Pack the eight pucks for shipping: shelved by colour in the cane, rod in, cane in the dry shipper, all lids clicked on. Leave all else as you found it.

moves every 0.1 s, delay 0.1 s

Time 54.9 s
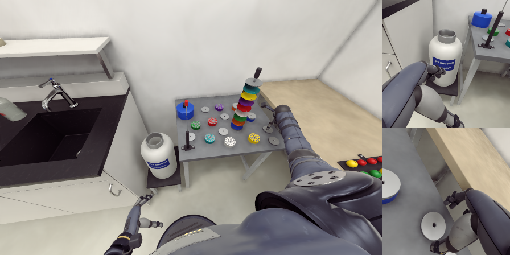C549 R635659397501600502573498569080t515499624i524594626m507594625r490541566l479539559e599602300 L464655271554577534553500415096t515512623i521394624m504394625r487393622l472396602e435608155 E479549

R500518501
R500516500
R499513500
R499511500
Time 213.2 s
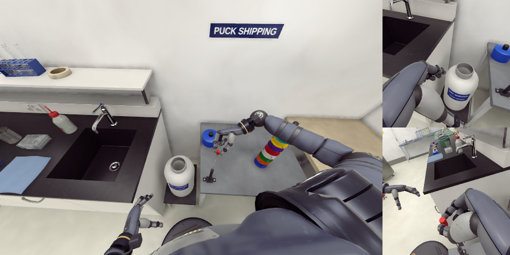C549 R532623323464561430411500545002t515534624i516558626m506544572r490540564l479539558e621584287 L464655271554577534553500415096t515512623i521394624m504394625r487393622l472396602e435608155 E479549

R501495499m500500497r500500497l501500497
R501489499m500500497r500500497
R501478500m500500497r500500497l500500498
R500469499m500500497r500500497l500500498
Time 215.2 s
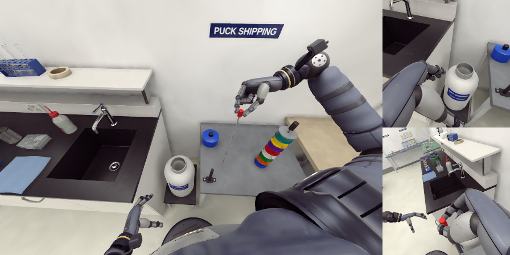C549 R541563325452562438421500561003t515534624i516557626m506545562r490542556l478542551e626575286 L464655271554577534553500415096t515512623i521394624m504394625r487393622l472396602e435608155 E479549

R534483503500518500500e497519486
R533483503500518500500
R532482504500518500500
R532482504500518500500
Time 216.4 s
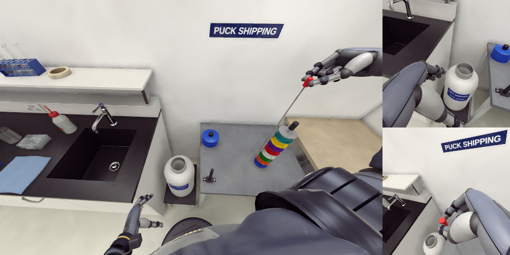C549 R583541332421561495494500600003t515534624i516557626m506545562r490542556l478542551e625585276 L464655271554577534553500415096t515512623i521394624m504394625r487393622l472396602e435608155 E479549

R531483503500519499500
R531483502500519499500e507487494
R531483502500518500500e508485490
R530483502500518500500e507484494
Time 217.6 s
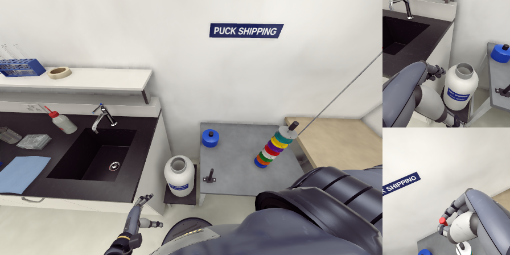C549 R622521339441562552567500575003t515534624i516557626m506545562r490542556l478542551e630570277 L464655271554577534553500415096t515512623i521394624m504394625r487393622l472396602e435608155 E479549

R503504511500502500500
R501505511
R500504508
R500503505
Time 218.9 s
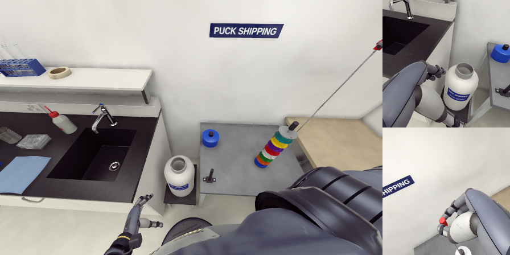C549 R625524345444561555570500571003t515534624i516557626m506545562r490542556l478542551e630571276 L464655271554577534553500415096t515512623i521394624m504394625r487393622l472396602e435608155 E479549

R501505501
R502510502
R503514502
R504515502
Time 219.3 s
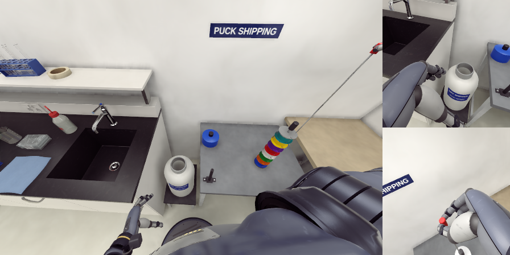C549 R625527346444561555570500571003t515534624i516557626m506545562r490542556l478542551e630573275 L464655271554577534553500415096t515512623i521394624m504394625r487393622l472396602e435608155 E479549

R503514502
R501512501e499509491
R500510500
R500508499
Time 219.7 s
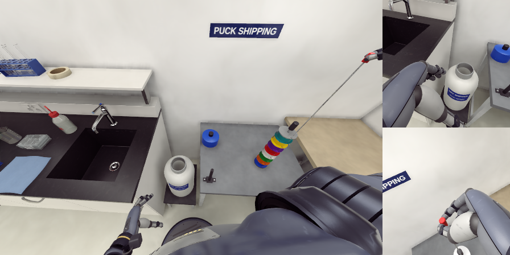C549 R626533346444561555570500571003t515534624i516557626m506545562r490542556l478542551e629578272 L464655271554577534553500415096t515512623i521394624m504394625r487393622l472396602e435608155 E479549

R500505499
R500503500
hold
hold
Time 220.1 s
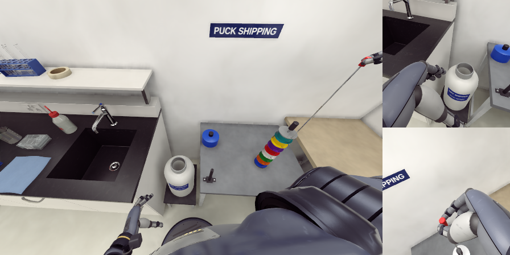C549 R627535346444561555570500571003t515534624i516557626m506545562r490542556l478542551e629580271 L464655271554577534553500415096t515512623i521394624m504394625r487393622l472396602e435608155 E479549

hold
R499500500t500511497r500501500
R499502500
R499505500
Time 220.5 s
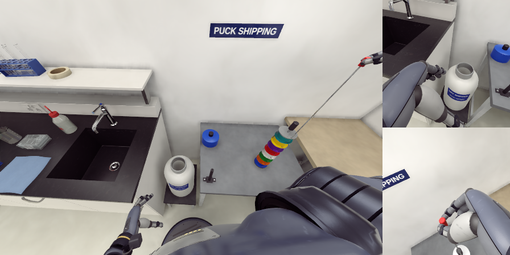C549 R626535346444561555570500571003t515534624i516557626m506545562r490542556l478542551e628580271 L464655271554577534553500415096t515512623i521394624m504394625r487393622l472396602e435608155 E479549

R500506500
R500506499
R500506500
hold
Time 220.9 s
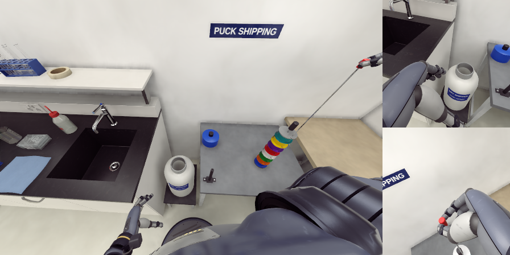C549 R626537346444561556570500571003t516533624i516557626m506545562r490543556l478542551e628581270 L464655271554577534553500415096t515512623i521394624m504394625r487393622l472396602e436608156 E479549

hold
R502503501
R501500501
R500496501
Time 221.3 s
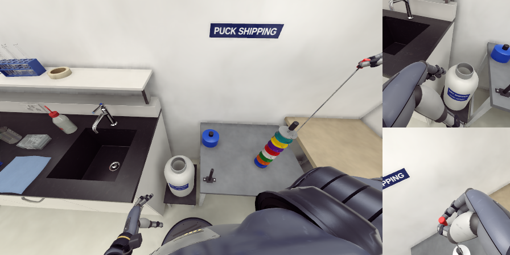C549 R626537346444561555570500571003t516533624i516557626m506545562r490543556l478542551e628582270 L464655271554577534553500415096t515512623i521394624m504394625r487393622l472396602e435608156 E479549

R500492501
R499488499
R498487498
R497486497
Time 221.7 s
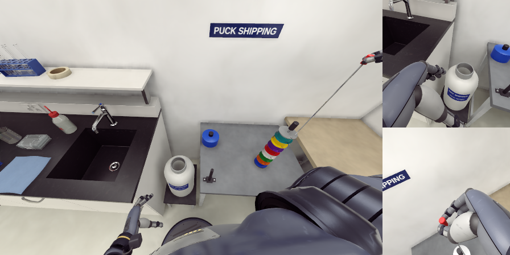C549 R626533346444561555570500571003t515533624i516557626m506545562r490543556l478542551e629579271 L464655271554577534553500415096t515512623i521394624m504394625r487393622l472396602e435608155 E479549

R497485496
R497485496
R497486497
R496487497
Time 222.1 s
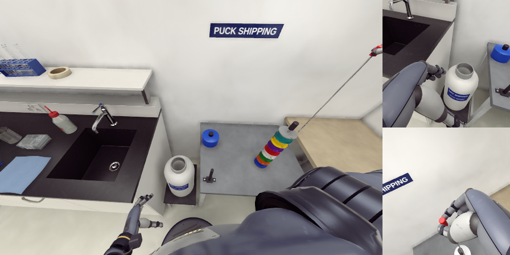C549 R625527345444561555570500571003t515533624i516557626m506545562r490543556l478542551e630574274 L464655271554577534553500415096t515512623i521394624m504394625r487393622l472396602e435608155 E479549

R497491497 L500500500
hold
hold
R500501500
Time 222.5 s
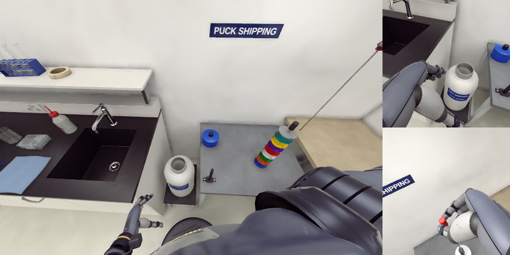C549 R624524344444561555570500571003t515533624i516557626m506545562r490543556l478542551e630571276 L464655271554577534553500415096t515512623i521394624m504394625r487393622l472396602e435608155 E479549

hold
hold
hold
R499503500
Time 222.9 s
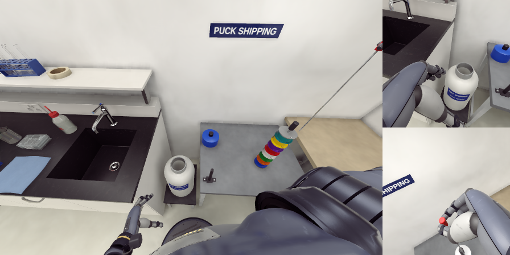C549 R624524344444561555570500571003t515533624i516557626m506545562r490543556l478542551e630572276 L464655271554577534553500415096t515512623i521394624m504394625r487393622l472396602e435608155 E479549

R499506500
R498509499
R497512499
R496514499
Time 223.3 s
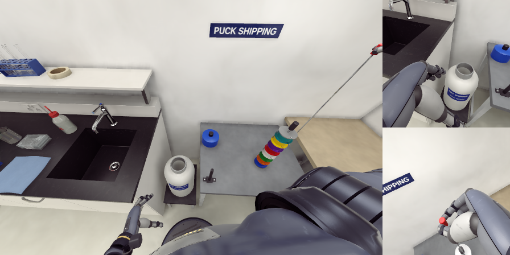C549 R623527344444561555570500571003t515533624i516557626m506545562r490543556l478542551e630574275 L464655271554577534553500415096t515512623i521394624m504394625r487393622l472396602e435608155 E479549

R497514499
R498512500e498510491
R499510500
R500508499
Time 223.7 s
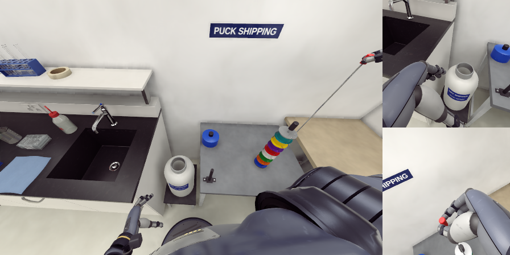C549 R622533344444561555570500571003t515533624i516557626m506545562r490543556l478542551e629579272 L464655271554577534553500415096t515512623i521394624m504394625r487393622l472396602e435608155 E479549

R500505500
R500503500
R500501500
hold
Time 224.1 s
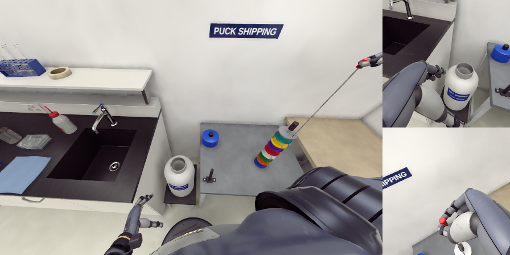C549 R623535343444561555570500571003t515533624i516557626m506545562r490543556l478542551e628581270 L464655271554577534553500415096t515512623i521394624m504394625r487393622l472396602e435608155 E479549

hold
R500500500
R499502499
R499505499
R500506500
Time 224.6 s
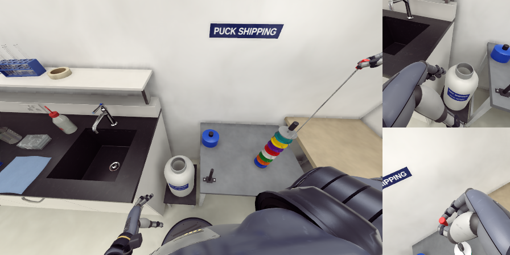C549 R622536343444561555570500571003t515533624i516557626m506545562r490543556l478542551e628582270 L464655271554577534553500415096t515512623i521394624m504394625r487393622l472396602e435608155 E479549

R500505500
R500504500
hold
hold
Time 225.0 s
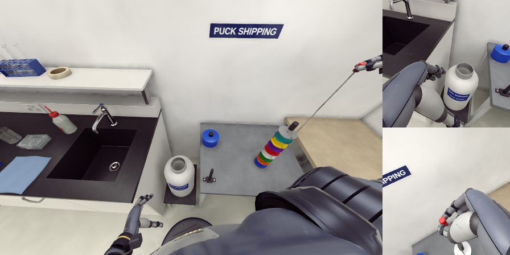C549 R622538343444561555570500571003t515533624i516557626m506545562r490543556l478542551e627583269 L464655271554577534553500415096t515512623i521394624m504394625r487393622l472396602e435608155 E479549

hold
R500503499
R501509500
R503516500
R504522500500500501500t502512496i502489496
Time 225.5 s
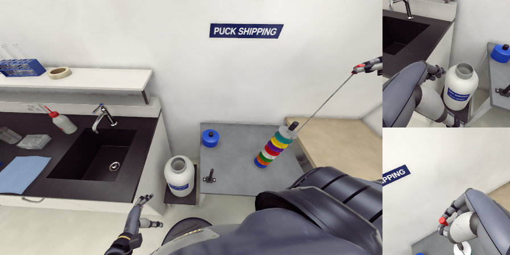C549 R623540343444562555570500571003t515533624i516557626m506545562r490543556l478542551e627585268 L464655271554577534553500415096t515512623i521394624m504394625r487393622l472396602e435608155 E479549

R504525500
R503527500500501501500
R503529500500501501500
R502532500500500501500e488522484
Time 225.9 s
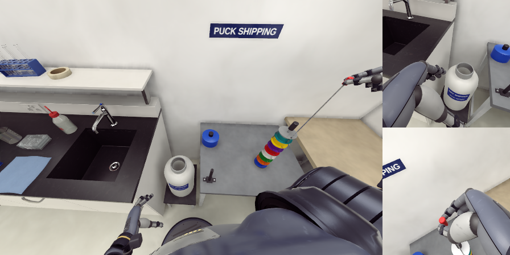C549 R624550344443561555570501571003t515534624i516558626m506545562r490543556l478542551e623593264 L464655271554577534553500415096t515512623i521394624m504394625r487393622l472396602e435608155 E479549

R501536500
R500540499
R500541499
R500541500
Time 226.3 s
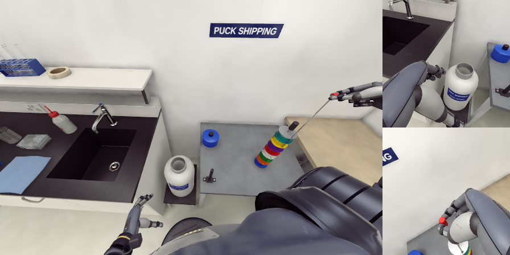C549 R625566344442560555570502571003t515534624i516558626m506545562r490543556l478542551e617603257 L464655271554577534553500415096t515512623i521394624m504394625r487393622l472396602e435608155 E479549

R499540500
R500540500
R500541500
R500541500
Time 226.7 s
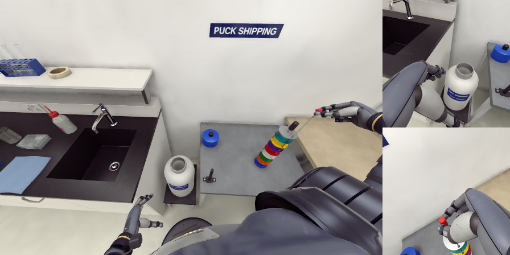C549 R625583344442560555570502571003t515534624i516558626m506545562r490543556l478542551e607613251 L464655271554577534553500415096t515512623i521394624m504394625r487393622l472396602e435608155 E479549

R500541500
R500541500
R500540499
R500538499
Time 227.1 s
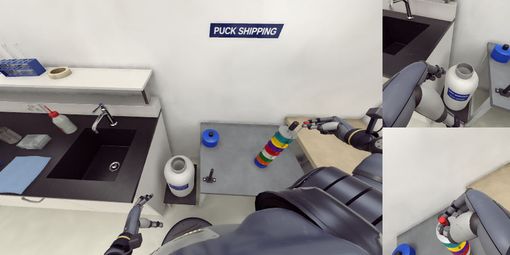C549 R625601344442560555570502571003t515534624i516558626m506545562r490543556l478542551e598619246 L464655271554577534553500415096t515512623i521394624m504394625r487393622l472396602e435608155 E479549

R500533499
R500526499
R500519499
R500514499
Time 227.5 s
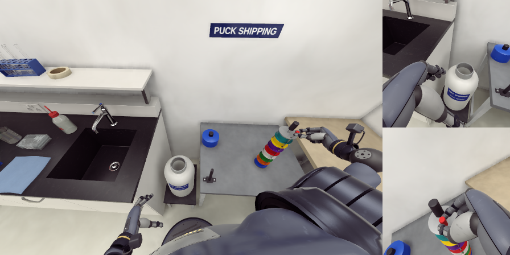C549 R625616344442560555570502571003t515534624i516558626m506545562r490543556l478542551e591623243 L464655271554577534553500415096t515512623i521394624m504394625r487393622l472396602e435608155 E479549

R500510499
R500507500
hold
hold
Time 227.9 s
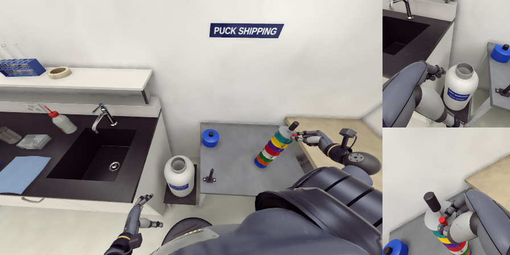C549 R625620344442560555570502571003t515534624i516558626m506545562r490543556l478542551e589624243 L464655271554577534553500415096t515512623i521394624m504394625r487393622l472396602e435608155 E479549

R500499499
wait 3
Rt501505498i501494498
Rt501500500i500499500
Rt500499500i500501500
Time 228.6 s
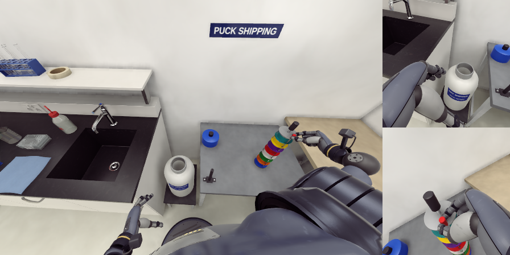C549 R625621344442560555570502571003t515534624i516558626m506545562r490543556l478542551e588624243 L464655271554577534553500415096t515512623i521394624m504394625r487393622l472396602e435608155 E479549

Rt500497500i500503500
Rt500496500i500504500
Rt500493500i499509499m500500502r500499502l500499501
Rt500495500i499507499m500497504r500497503l501497503
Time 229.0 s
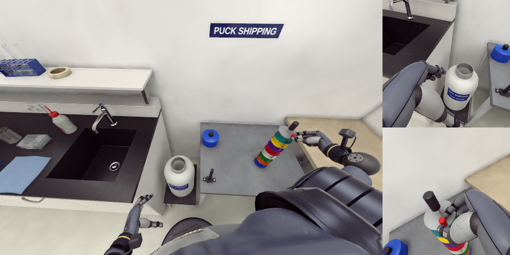C549 R625621344442560555570502571007t515531624i516561626m506545562r490543556l478542551e588624243 L464655271554577534553500415096t515512623i521394624m504394625r487393622l472396602e435608155 E479549

Rt500498500m500500505r500498506l500499504
Ri500501500m500498505r500499504l500499503
Rm500500506r500500503l501499506
R501499499i500499500m500500503r500500502
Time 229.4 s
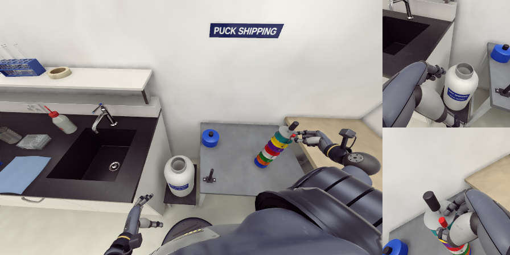C549 R625621344442560555570502571015t515527624i515568625m506544568r490540561l478540554e588624243 L464655271554577534553500415096t515512623i521394624m504394625r487393622l472396602e435608155 E479549

R504498496m500500502r500500502
R508495492t500499500m500500502r500500502
R512492487r500500502
R514487485m500500502r500500502
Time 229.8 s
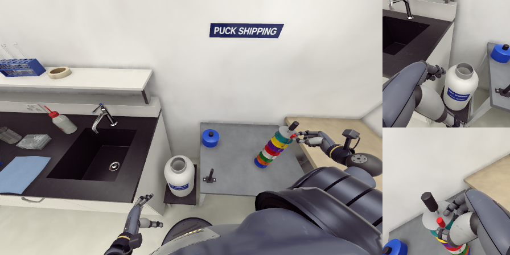C549 R627620342443560555570502571014t515527624i515568625m506543571r490540564l479539559e590623242 L464655271554577534553500415096t515512623i521394624m504394625r487393622l472396602e435608155 E479549

R515481485m500501502
R512481488
R508486492
R504492496
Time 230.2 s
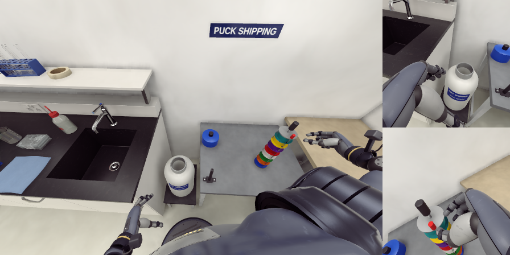C549 R633613336443560555570502571015t515526624i515568625m507543574r490540566l479539559e594620240 L464655271554577534553500415096t515512623i521394624m504394625r487393622l472396602e435608156 E479549

hold
R500499500
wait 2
Rt500499501i500502501m500500501
Rt499491502i501511502m499501512
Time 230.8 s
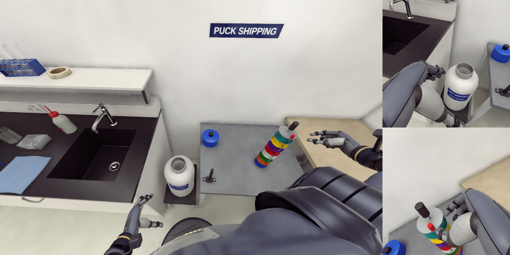C549 R634611335442560555570502571015t515526624i515568625m507544574r490540566l479539559e596619240 L464655271554577534553500415096t515512623i521394624m504394625r487393622l472396602e435608155 E479549

Rt499478502i503523502m498512533
Rt500468499i506531499m497540546
Rt501471497i506525497m501560537
Ri506515497
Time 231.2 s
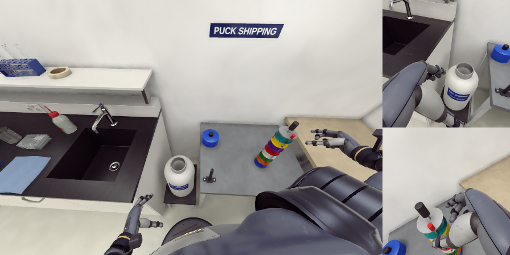C549 R634611335442560555570502571066t515500626i520596627m504566617r490540566l479539559e596619240 L464655271554577534553500415096t515512623i521394624m504394625r487393622l472396602e435608155 E479549

Ri503506498m502528502
Rm501509499
hold
hold
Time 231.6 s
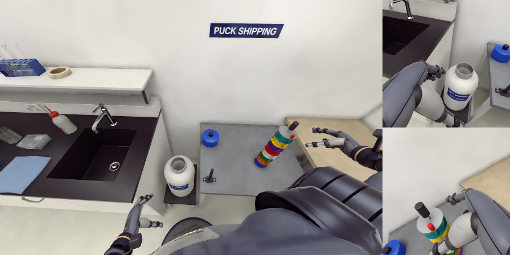C549 R634611335442560555570502571096t515488623i523603625m506606625r490540566l479539559e596619240 L464655271554577534553500415096t515512623i521394624m504394625r487393622l472396602e435608155 E479549

R496492511496499496500t500508501i500493500m500491500
R492484523492499492500t500511501i500489500m500487500
R488480531488499487500t500515501i500489500m500488500
R486479533484499484500t500512500i500490499m500488500
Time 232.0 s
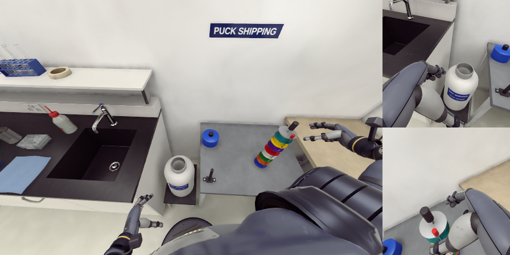C549 R632607341447569550570502572083t515497624i523594626m506596625r490540566l479539559e600617242 L464655271554577534553500415096t515512623i521394624m504394625r487393622l472396602e435608156 E479549

R487482527482500482500t500512500i500488500m500488500
R489487519481501481500t500513500i500488500m500488500
R490492513481501481500t500513500i500487500m500488500
R491495510481502480500t499500500i500499500m500499500
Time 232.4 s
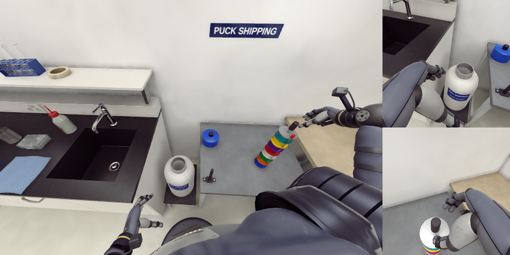C549 R627601351469591528570502571054t515513625i523580625m506582625r490540566l479539559e615604252 L464655271554577534553500415096t515512623i521394624m504394625r487393622l472396602e435608155 E479549

R492497508482502481500t500504500i500498500m500498500r500500499l500501499
R492497507484501484500t500501500i500497500m500497500r500500501l500501500
R494498505488501488500t500504500
R497499503493501492500t500504500m500495500r500500501l500500501
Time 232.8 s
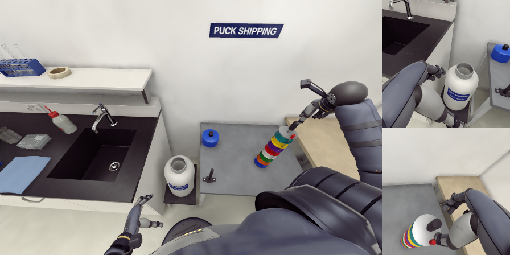C549 R625600353495600505572500569045t515517625i523576625m506577625r490540566l479539559e625589262 L464655271554577534553500415096t515512623i521394624m504394625r487393622l472396602e435608155 E479549

Rm500499500
R500500499499500500500t500508499i500497500m500497500r500500498l500500498
Rt500501500i500499500m500499500r500500499l500499500
Rr499500500
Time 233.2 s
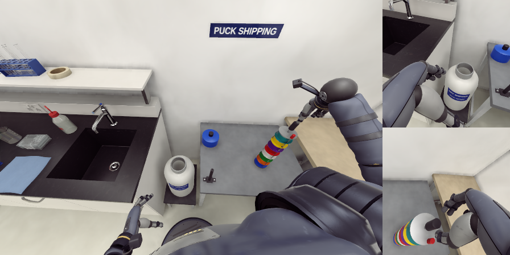C549 R624600353500600500573500569036t515523624i523572625m506574625r490540565l479539559e627585265 L464655271554577534553500415096t515512623i521394624m504394625r487393622l472396602e435608155 E479549

R500501501r500500501l500500501
R498506500
R497513499i500501500
R498519498
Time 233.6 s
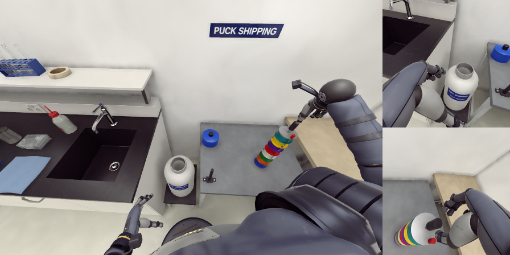C549 R624602353500600500573500569038t515521625i523573625m506573625r490540566l478539559e627586265 L464655271554577534553500415096t515512623i521394624m504394625r487393622l472396602e435608155 E479549

R499522499e498505491
R500524499e498504492
R500525500e498505492
R500524500
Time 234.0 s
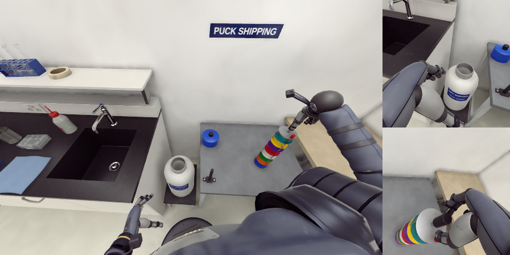C549 R624611353500600500573500569038t515521625i523574625m506573625r490540566l479539559e626588262 L464655271554577534553500415096t515512623i521394624m504394625r487393622l472396602e435608155 E479549

R500521500
R500516500
R499511500
hold
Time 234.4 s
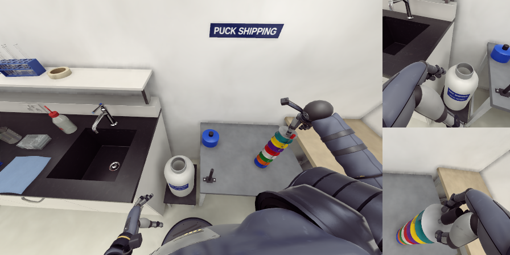C549 R624620353500600500573500569038t515521625i523574625m506573625r490540566l479539559e625591259 L464655271554577534553500415096t515512623i521394624m504394625r487393622l472396602e435608155 E479549

R500501500
hold
Rt500506500i500495500m500495500
hold
Ri500495500m500495500
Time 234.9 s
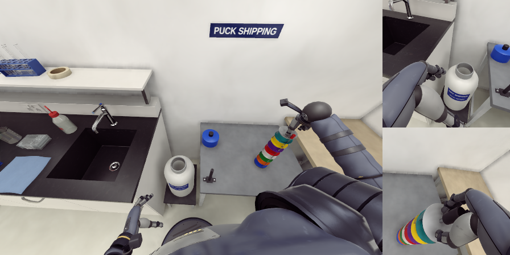C549 R624620353500600500573500569033t515523625i523571625m506571625r490540566l479539559e625591259 L464655271554577534553500415096t515512623i521394624m504394625r487393622l472396602e435608155 E479549

Rt500505500i500495500m500495500
Rt500505500i500495500m500495500
Ri500495500m500495500
Rt500504500i500495500m500495500
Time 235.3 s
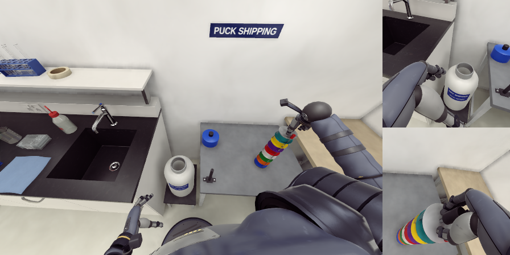C549 R624620353500600500573500569020t515530625i523565625m506565625r490540566l479539559e625591259 L464655271554577534553500415096t515512623i521394624m504394625r487393622l472396602e435608155 E479549

Rt500505500i500495500m500495500
Rt500505500i500495500m500495500
Rt500505500i500495500m500495500
Rt500505500i500495500m500495500
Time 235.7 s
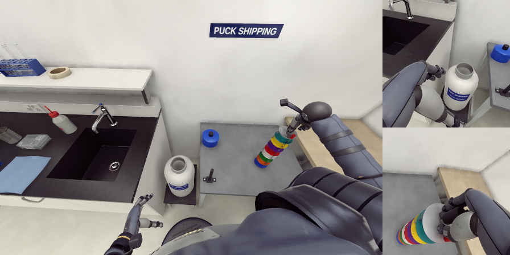C549 R624620353500600500573500569009t515535625i524559626m506559625r490540566l479539559e625591259 L464655271554577534553500415096t515512623i521394624m504394625r487393622l472396602e435608155 E479549

Rt500505500i500500499m500495500
Rt500509497i499494498m500496498
Rt503529486i497484493m499488492r500500498l500500498
Rt505537479i496479491m499483489r500500497l501500497
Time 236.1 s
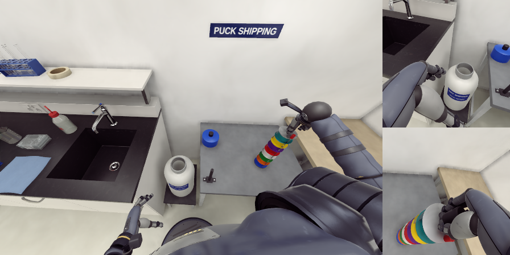C549 R624621353500600500573500569003t515538625i524558625m506555625r490540566l479539559e625591259 L464655271554577534553500415096t515512623i521394624m504394625r487393622l472396602e435608155 E479549

Rt505534481m499486492
Rt505533480i494478489m500490495r500500497l501501497
Rt507535477i494478489m501489494r500500497e495509502
Rt508538473i493477488m502488493l500500498e490516504
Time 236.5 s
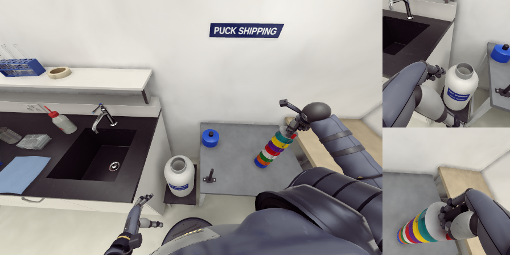C549 R623621353500600500573501569000t514545622i525553623m503548621r490540562l479540556e625591258 L464655271554577534553500415096t515512623i521394624m504394625r487393622l472396602e435608155 E479549

R500496500t509539472i493476488m501486492r500500497l500500498e489517504
R500494500t508539472i494475487m500485491l500500498e494509503
R500491500r500501497l500501498e498502502
R500486500
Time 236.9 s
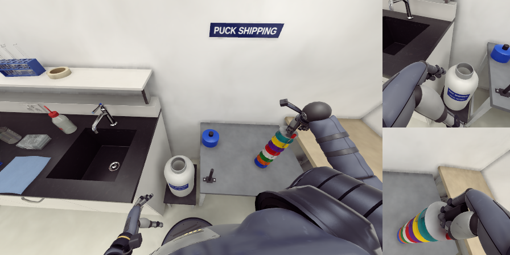C549 R623621352499600499573501569000t515545621i525554624m505549622r491540559l479540553e621597260 L464655271554577534553500415096t515512623i521394624m504394625r487393622l472396602e435608155 E479549

R499481499t507540471i493477488m499483489l500501498
R498474499r499501499
R496468499
R490466498502498498500
